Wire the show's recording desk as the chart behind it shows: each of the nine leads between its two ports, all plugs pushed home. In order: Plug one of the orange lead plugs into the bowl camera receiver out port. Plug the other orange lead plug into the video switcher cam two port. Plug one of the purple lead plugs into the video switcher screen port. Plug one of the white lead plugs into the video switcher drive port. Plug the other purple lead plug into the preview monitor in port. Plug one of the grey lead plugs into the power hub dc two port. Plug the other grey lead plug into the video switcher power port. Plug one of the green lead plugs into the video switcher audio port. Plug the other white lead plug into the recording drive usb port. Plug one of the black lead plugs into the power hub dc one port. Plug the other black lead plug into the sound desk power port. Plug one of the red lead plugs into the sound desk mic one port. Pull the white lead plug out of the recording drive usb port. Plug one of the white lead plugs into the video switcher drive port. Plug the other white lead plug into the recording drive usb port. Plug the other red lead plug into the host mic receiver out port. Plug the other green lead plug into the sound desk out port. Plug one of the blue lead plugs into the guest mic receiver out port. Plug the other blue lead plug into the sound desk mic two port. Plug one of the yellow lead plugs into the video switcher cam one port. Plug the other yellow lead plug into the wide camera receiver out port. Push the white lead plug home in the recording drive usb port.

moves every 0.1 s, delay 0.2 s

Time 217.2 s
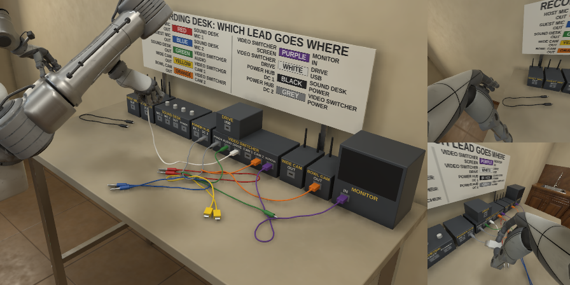C527 R453635583518591538591500458002t518537622i522564623m507549568r488547560e460549512 L347629646542591498494500400104t509510633i525388635m506387635r489387631e243567591

R548523491501512499500t506521492i504483491
R550518481501511499500t506520491
R550516477500511500500t505518493
R551515477500511500500t505515494e518513485
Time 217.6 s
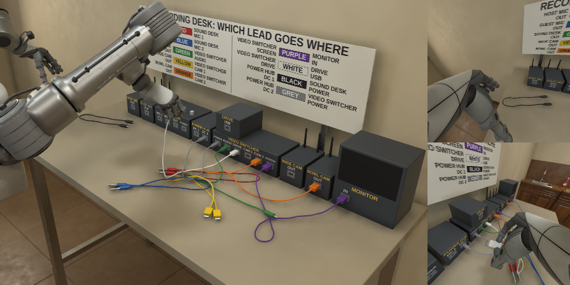C527 R472646581524591535582500443002t518538622i529563623m507549568r488547560e467558511 L347629646542591498494500400104t509510633i525388635m506387635r489387631e243567591

R552515481500510500500t506510496i490491494m500500499r500500499e516514487
R547515490500508500500t506510496i490491495e512517494
R540515504500505500500t506512495i493488493
R530513513500503499500t507514495i500487494m500500501
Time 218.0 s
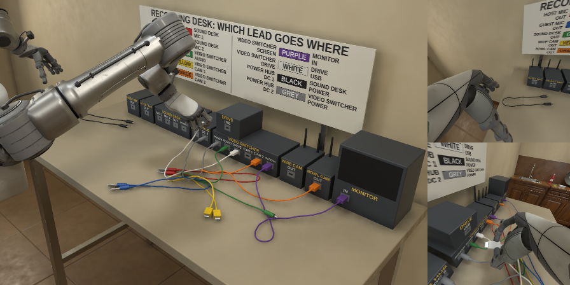C527 R493653575528591531574500432003t517537622i521564623m507549567r488547560e474563506 L347629646542591498494500400104t509510633i525388635m506387635r489387631e243567591

R521510515t507517493i502486493r500500501
R513506513t507519492i503485492
R509503508t507521491i503483490
R505501505t507520491
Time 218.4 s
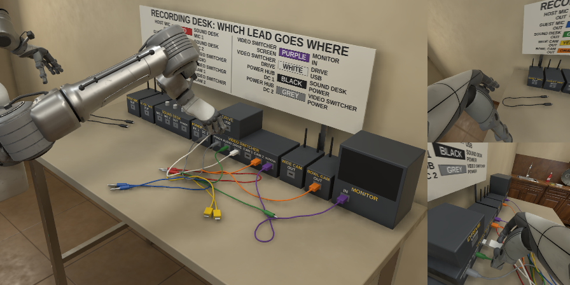C527 R504658580529591529572500430003t517537622i520564623m507549568r488547560e474570509 L347629646542591498494500400104t509510633i525388635m506387635r489387631e243567591

R503501503501500500500t507515494i501487493
Rt506509497i501492497m500500499r500500499
R501500500t505509497i501493497
Rt505509497
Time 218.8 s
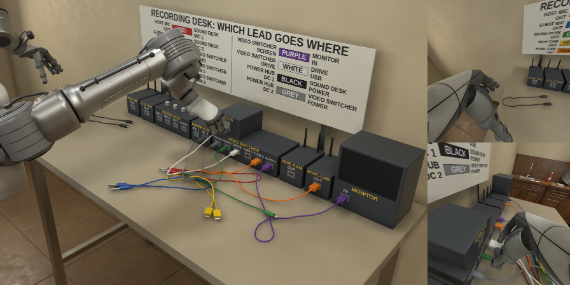C527 R505658582529591530572500430003t517537622i519564623m507549568r488547560e474572511 L347629646542591498494500400104t509510633i525388635m506387635r489387631e243567591

Rt505509497
Rt505508498m500500501r500500501
Rt505508498
Rt505508497
R501499500500499500500t505509497
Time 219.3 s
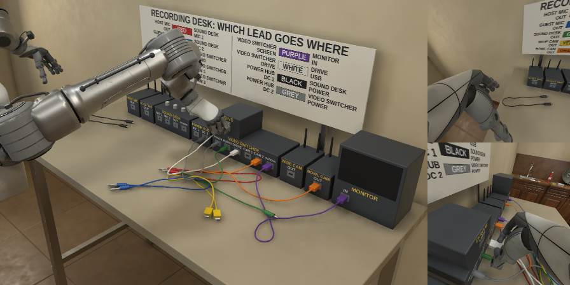C527 R505658583529591530572500430004t517537622i518565623m507549567r488547560e474572511 L347629646542591498494500400104t509510633i525388635m506387635r489387631e243567591

R502498503499498501500t505509497
R504498505499498501500t505508497
R505499505t505508497
R504500503t505508497
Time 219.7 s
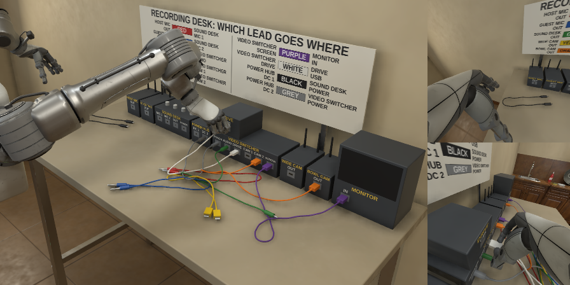C527 R506658584528591529573500431003t517537622i518565623m507549568r488547560e474572511 L347629646542591498494500400104t509510633i525388635m506387635r489387631e243567591

R503499502t505508498
Rt505511497i502490496
Rt505513496i502488495
Rt505515495i502486494
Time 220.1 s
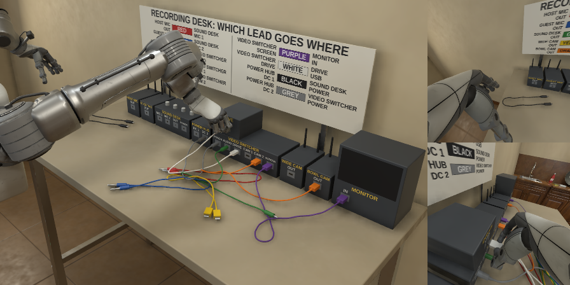C527 R507658585528592529573500432004t517537622i519565623m507549568r488547560e473573512 L346628646542591498494500400104t509510633i525388635m506387635r489387631e243567591

Rt505517493i503484492
Rt506519492i504482491
R502499500t506520492
R500499498t505519493i501481490
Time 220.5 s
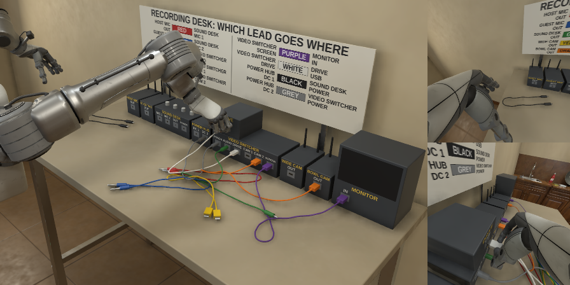C527 R507658585528592529573500432003t518537622i519565623m507549568r488547560e473573512 L346629646542591498494500400104t509510633i525388635m506387635r489387631e243567591

R496499495t506518493i494480488
R494499494t506518493
R495498494t506512495i499486493m500500499r500500499
R497499495t505508497i501492497
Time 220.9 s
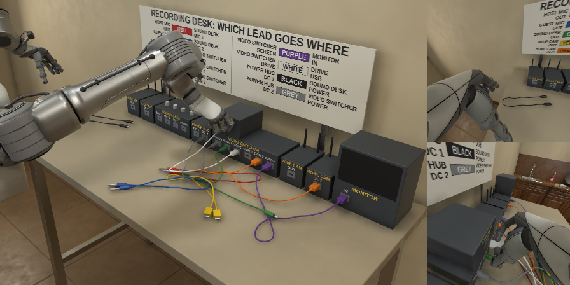C527 R507658584528591530573500432003t518538622i520565623m507549568r488547560e474572511 L347629646542591498494500400104t509510633i525388635m506387635r489387631e243567591

R499499496t505508497
Rt505509497
Rt505509497
Rt505509497m500500501r500500501
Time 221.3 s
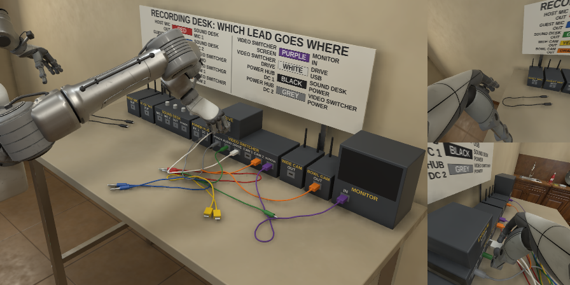C527 R505658583528591530573500432004t517537622i518565624m507549567r488547559e474572511 L347629646542591498494500400104t509510633i525388635m506387635r489387631e243567591

Rt505509497
Rt505508497
Rt505508497
Rt505508497
R501499500501499499500t505508498
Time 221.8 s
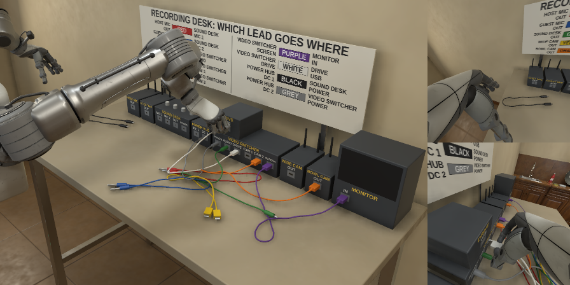C527 R505658583528591529573500432004t517537622i518565624m507549568r488547560e474572511 L347629646542591498494500400104t509510633i525388635m506387635r489387631e243567591

R502499501502498498500t505508498
R503499502502498498500t505508498
R504499503502499498500t505509497
R504499503502499498500t505509497
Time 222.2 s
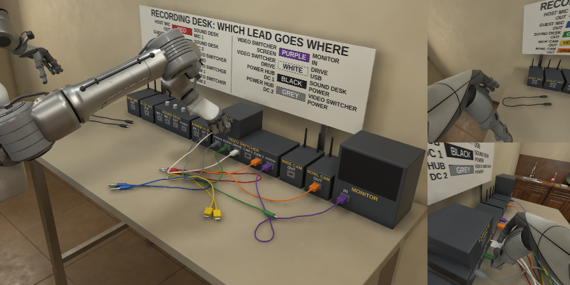C527 R506658584529591531574500433004t517537622i518565624m507549568r488547560e474572511 L347629646542591498494500400104t509510633i525388635m506387635r489387631e243567591

R504499503t505508497
R503499502t505508498
R502499501t505508498
R502499501t505510497i502490495
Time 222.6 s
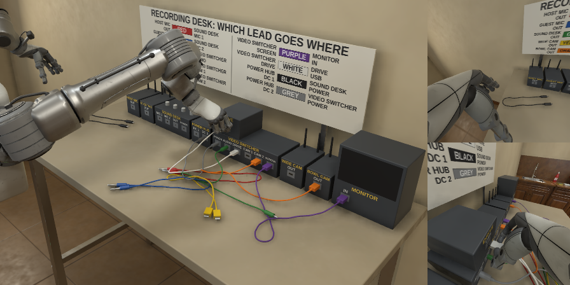C527 R508658586530589533575499434004t517537622i518565624m507549568r488547560e474572511 L347629646542591498494500400104t509510633i525388635m506387635r489387631e243567591

Rt505512496i502488494
Rt505514495i502486493
Rt505516494i503485492
Rt505518493i503483491
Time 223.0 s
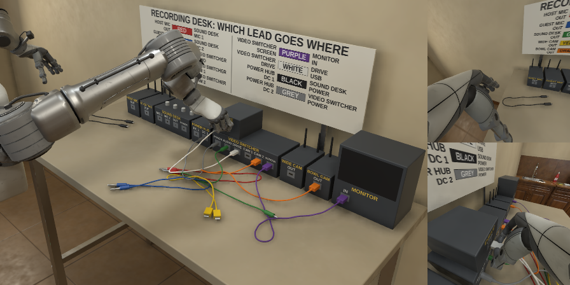C527 R508658586530589533575499434004t517537622i519565623m507549568r488547560e474573511 L346629646542591498494500400104t509510633i525388635m506387635r489387631e243567591

Rt506520492i504481490
R502500500501499500500t506520492
R503500501501498499500t506520492
R504500503501497499500t506520492
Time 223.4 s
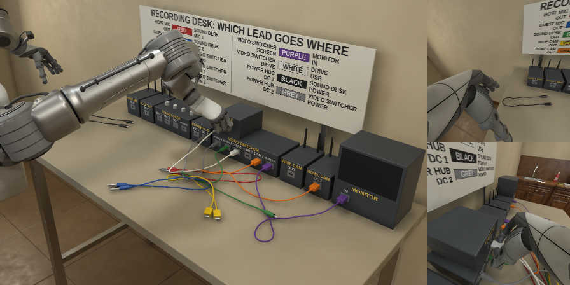C527 R508658586530589534575500434003t517537621i519565623m507549568r488547560e474573511 L346629646542591498494500400104t509510633i525388635m506387635r489387631e243567591

R506500504501498499500t506520492
R506500504t506520492
R506500505t506520492
Rt506520492
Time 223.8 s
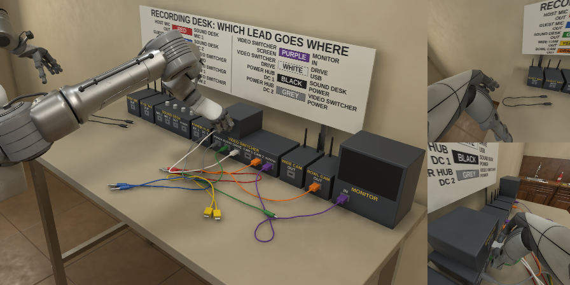C527 R509658587530589535577499436003t517537621i519564623m507549568r488547560e474573511 L346628645542591498494500400104t509510633i525388635m506387635r489387631e243567591

R504501503t506520492
R502500501t506520492
Rt506520492
R502500501t506520492
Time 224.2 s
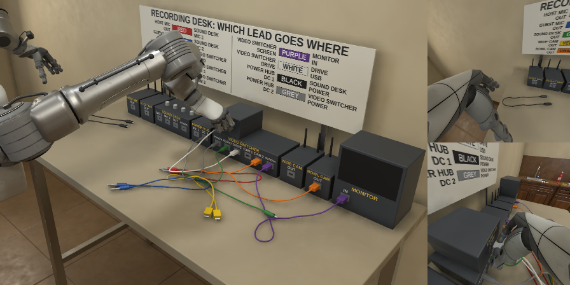C527 R509658587530588536577500436003t517537621i519564623m507549568r488547560e474573511 L346628646542591498494500400104t509510633i525388635m506387635r489387631e243567591

Rt506520492
Rt506520492
Rt506520492
R501500500t503512496i502488495
Rt500502499i500498499
R500499499t500499500i500501500
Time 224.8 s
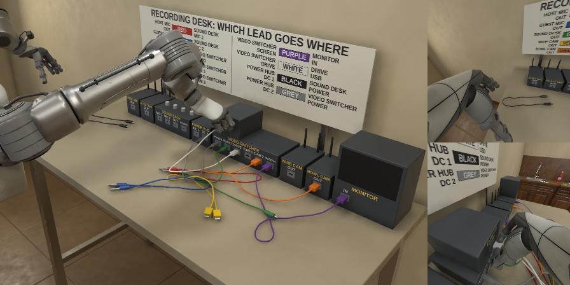C527 R509658587530588536577500436003t517537621i519564623m507549568r488547560e474573511 L346629646542591498494500400104t509510633i525388635m506387635r489387631e243567591

hold
R499499497t500499500
R495499493t500499500i500501500
R493499491t500498500
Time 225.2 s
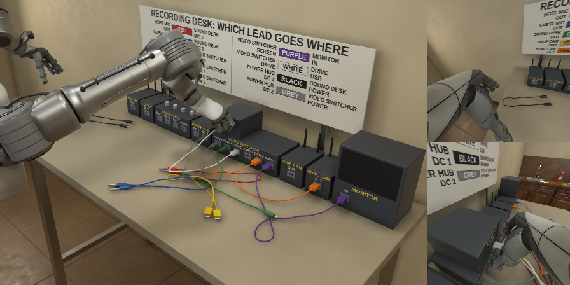C527 R509658587530588536577499436006t517535622i518567623m507549568r488547560e474572511 L347629646542591498494500400104t509510633i525388635m506387635r489387631e243567591

hold
R499499497
Ri500501500m500499505r500498504
Rm500499506r501497507
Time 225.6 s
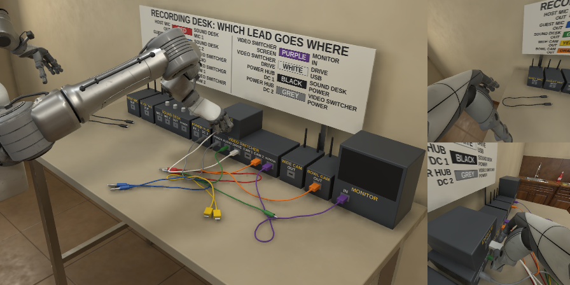C527 R508658585530588536577499436008t517533622i518567623m507549568r488547560e474571510 L346629646542591498494500400104t509510633i525388635m506387635r489387631e243567591

Rt500499500i500502500m500500506r501497507
Rm500500506r500499506
Rt500501501i500499501m500499507r500499505
Rt500504501i500496501r500500503
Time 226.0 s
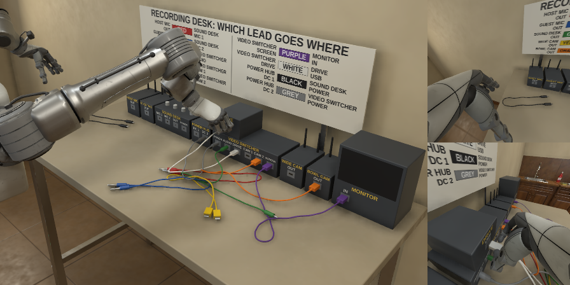C527 R508658585530588536577499436009t517533622i518569623m507548574r489544567e474571510 L347629646542591498494500400104t509510633i525388635m506387635r489387631e243567591

Ri500495500
Rt501505500i501494500
Rt501503500i501494500
Rt501508497i501493496m500501499r500500499
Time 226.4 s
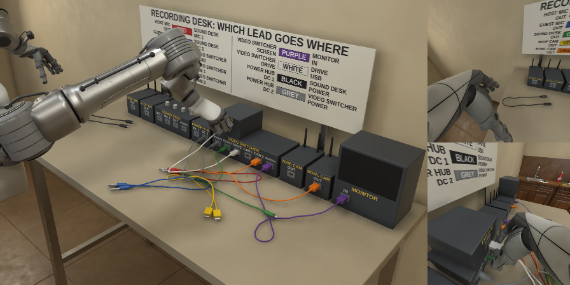C527 R508658585530588536577499436004t517535623i518566624m507546580r489543571e474571510 L347629646542591498494500400104t509510633i525388635m506387635r489387631e243567591

Rt501511496i502490494m500500497r500500497
Rt501512495m500500496
Rt501514495i502488494r500500497
Rt501511496i501490495m500500497r500500497
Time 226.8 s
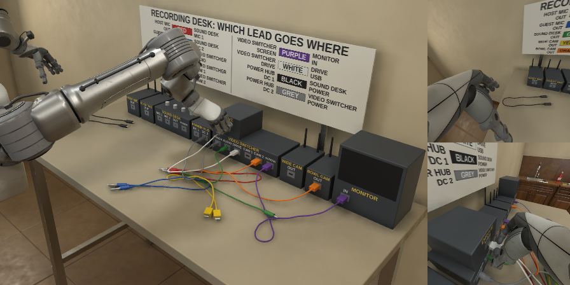C527 R508658585530588535577499436002t517537623i519564624m507547578r489544569e474571510 L347629646542591498494500400104t509510633i525388635m506387635r489387631e243567591

Rt501511496m500500497r500500497
Rt501511496m500500497r500500497
Rt501511496i502490496m500500497r500501497
hold
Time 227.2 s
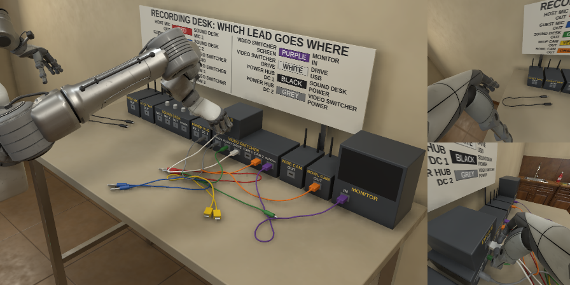C527 R507658585530588536577499436002t517537623i519564624m507547574r489544566e474571510 L347629646542591498494500400104t509510633i525388635m506387635r489387631e243567591

R502499501t501511496m500500497r500501497
R505499504
R506499505t501512496i501488495m500501497r500501498
R505500504t501514495i502486493
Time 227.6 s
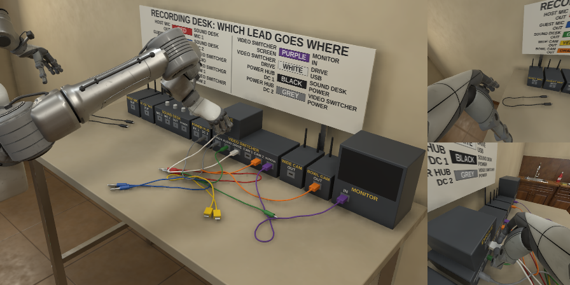C527 R508658585530589535577499436002t517537623i519564624m507547571r489545562e474572510 L347628646542591498494500400104t509510633i525388635m506387635r489387631e243567591

Rt502517494i503484492m500501498r500502499
Rt502519492i503482490m500501499
Rt502521491i504481489
R500499499t503522489i502478487
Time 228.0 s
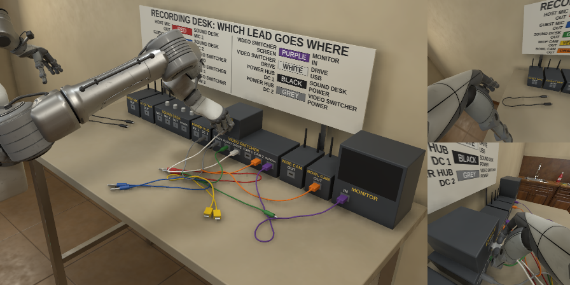C527 R509658587530589535577499436002t517538623i519564624m507548568r489546560e474572511 L347629646542591498494500400104t509510633i525388635m506387635r489387631e243567591

Rt503520490
Rt503519491i502480488
Rt502514494i503485492m500500499
Rt501510496i502488494
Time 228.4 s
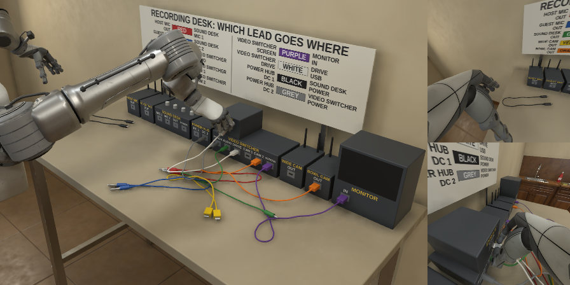C527 R509658587530588535577499436002t518538623i518565625m507549568r489547560e474572511 L347629646542591498494500400104t509510633i525388635m506387635r489387631e243567591

R500499498
hold
R498499497i502489494m500500501
R495499494500501501500
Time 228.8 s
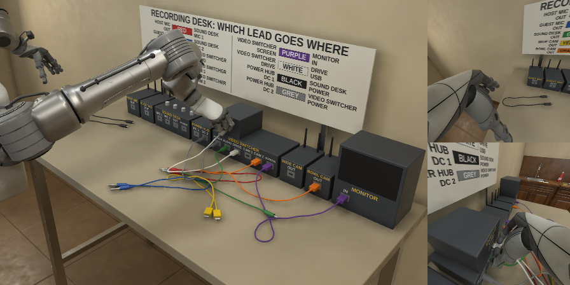C527 R509658587530588536577499436002t518538623i518564625m507549567r489547560e474572511 L347629646542591498494500400104t509510633i525388635m506387635r489387631e243567591

R494499493499502501500
R494500493499502501500
R495500494
R497500496
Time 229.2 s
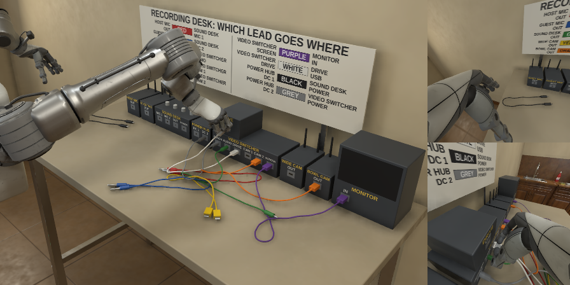C527 R507658585530589534576500435002t518538623i518564625m507549568r489547560e474572510 L347629646542591498494500400104t509510633i525388635m506387635r489387631e243567591

R499499497500501500500
R499499498
hold
hold
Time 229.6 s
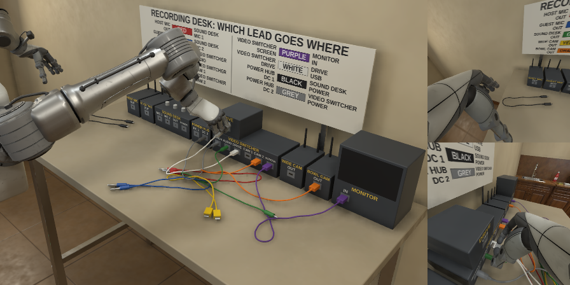C527 R506658584530589534575500434002t518538623i518564625m507549568r489547560e474571510 L347629646542591498494500400104t509510633i525388635m506387635r489387631e243567591

hold
R492500497
R483500496
R476501498
R472502503499500501500
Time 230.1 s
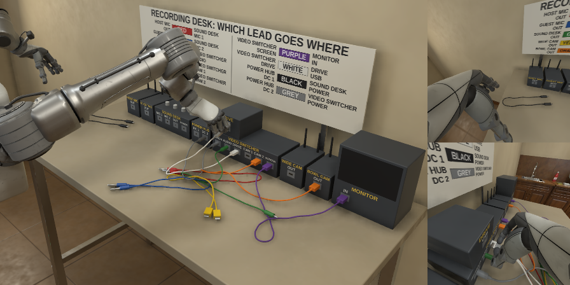C527 R504658584530589534575500434002t518538623i518564625m507549568r489547560e474571510 L347629646542591498494500400104t509510633i525388635m506387635r489387631e243567591

R470504511
R469505517499501501500
R470506519
R470506520500501501500
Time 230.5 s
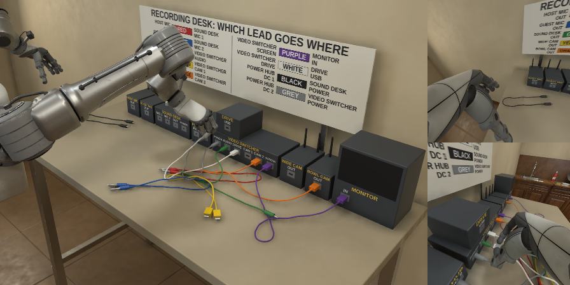C527 R492660587530590533575500434002t518538623i518564625m507549568r489547560e469572517 L347629646542591498494500400104t509510633i525388635m506387635r489387631e243567591

R469506519500501501500t502513495i503487493
R469507519t501512496i502488494e477511526
R470509519499501501500t502514494i503486492
R472511519t502513495i502487493
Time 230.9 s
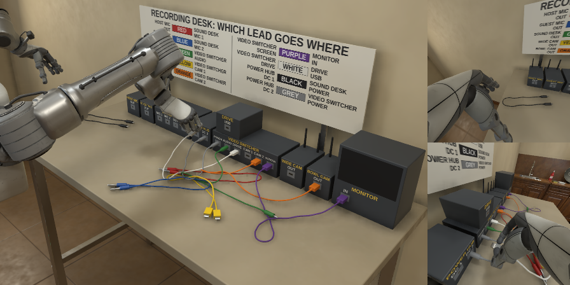C527 R479662595529590532574500432002t518538623i519564625m507549568r489547560e461576527 L347629646542591498494500400104t509510633i525388635m506387635r489387631e243567591

R476515516t502514494i503486493
R481519513t502516493i502484491
R485522511t502518492i502482490
R487524510t502516493i502484492
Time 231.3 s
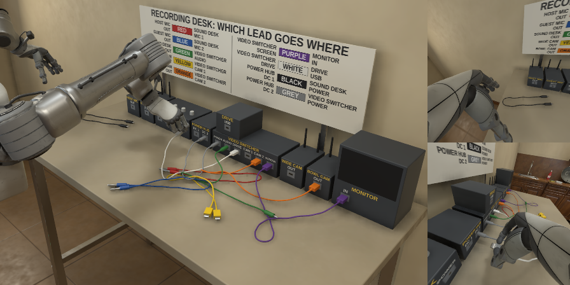C527 R468668603529591530573500432002t518538623i520564624m507549568r489547560e453583535 L346629646542591498494500400104t509510633i525388635m506387635r489387631e243567591

R490523507t502515494i503485493
R493521504t501511496i502489495m500500499
R496518501t501511496
R498514500
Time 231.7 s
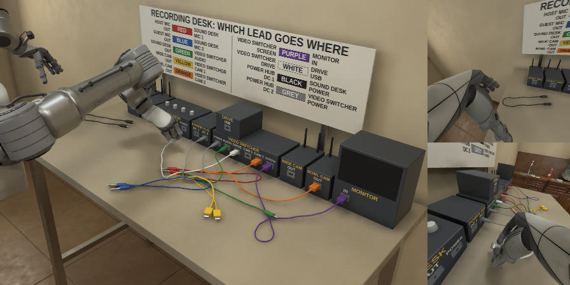C527 R463678608529591530573500432002t518538623i519564625m507549568r489547560e448591539 L347629646542591498494500400104t509510633i525388635m506387635r489387631e243567591

R499511499
R500508499
R500506498
R500506498t502513494i503487493m500500501
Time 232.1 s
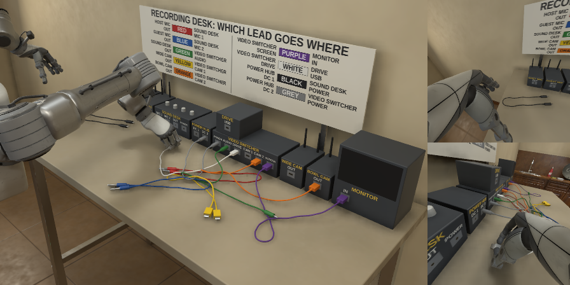C527 R463684608529591531573500432002t517538623i518564625m507549567r489547560e447595540 L347629646542591498494500400104t509510633i525388635m506387635r489387631e243566591

Rt502516494i503486493
Rt502518493i503484492
Rt502520492i502482491
Rt503522491i503480489
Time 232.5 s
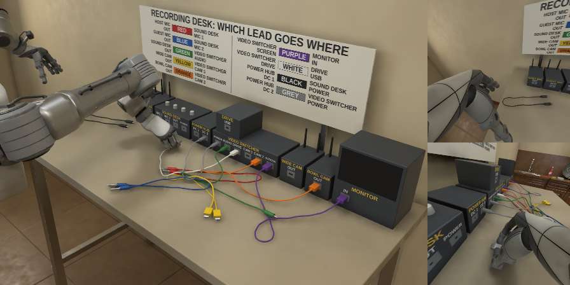C527 R463685608529591531573500432002t517537623i520564624m507549568r489547560e447595540 L346629646542591498494500400104t509510633i525388635m506387635r489387631e243567591

Rt502519492i499482490
Rt501508498i498491496
Rt500499500i499500500
Ri496501500
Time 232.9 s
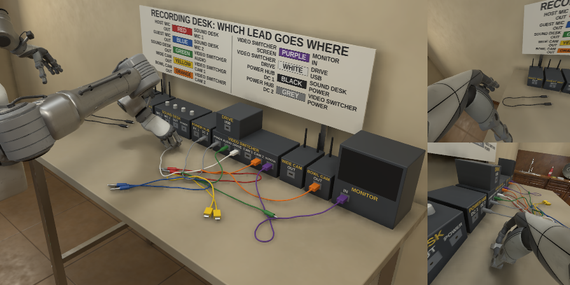C527 R463685608529591531573500432001t518538622i526563624m507549568r489547560e447596540 L346629646542591498494500400104t509510633i525388635m506387635r489387631e243567591

Rt500498500i499502500
Ri500502500
Rt499497500i499504501
Rt499494500i498507500m500499502r500499502
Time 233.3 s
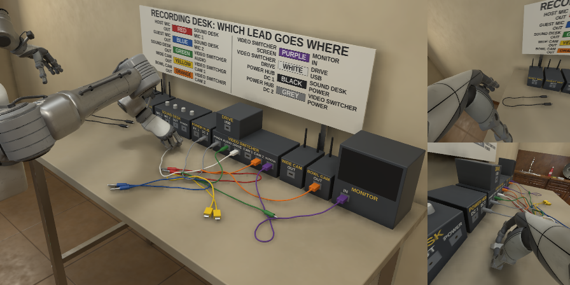C527 R463685608529591531573500432004t517536622i523565623m507549568r489547560e447596540 L347629646542591498494500400104t509510633i525388635m506387635r489387631e243567591

Rt499493500i498507500m500499506r500497506
Rt499496500i497504500m500500506r500497507
Ri497500500m500500507r500498507
Rm500500506r500499505
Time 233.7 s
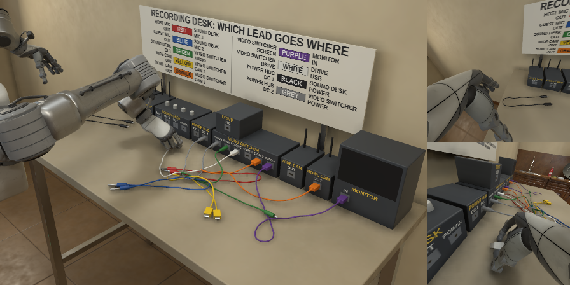C527 R463686608529591531573500432013t516530622i521572624m507547572r489545564e447596540 L347629646542591498494500400104t509510633i525388635m506387635r489387631e243567591

Rm500499505
Rr500500502
Rm500500502
hold
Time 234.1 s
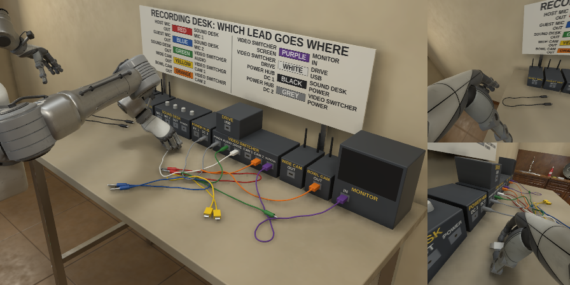C527 R463686608529591531573500432013t516530622i518572624m507547579r489543571e447596540 L347629646542591498494500400104t509510633i525388635m506387635r489387631e243567591

hold
R499496498
R497491496
R494487491
R490485487
R491486489
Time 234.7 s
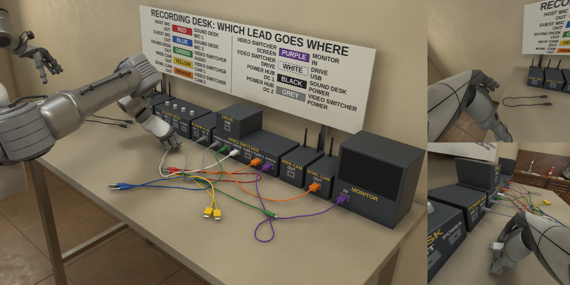C527 R462684607529591531573500432013t516530622i518572624m507547580r489543571e447593540 L347629646542591498494500400104t509510633i525388635m506387635r489387631e243567591

R494490493
R498494497
R500497498
hold
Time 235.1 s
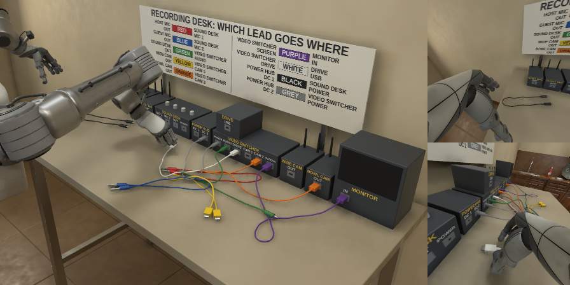C527 R459679604529591531573500432013t516530622i518572624m507547580r489543571e449589538 L347629646542591498494500400104t509510633i525388635m506387635r489387631e243567591

hold
hold
R501500498500497500500
R502501498500494500500
R502502498500492500500
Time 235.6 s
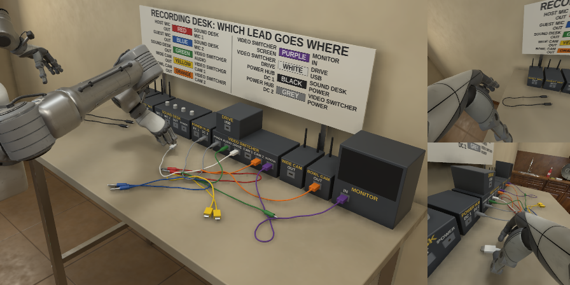C527 R459679604529591531573500432013t516530622i518572624m507547580r489543571e449589538 L347629646542591498494500400104t509510633i525388635m506387635r489387631e243567591

R502502498500492500500
R503502498500491500500
R503502498500491500500
R503502498501491500500
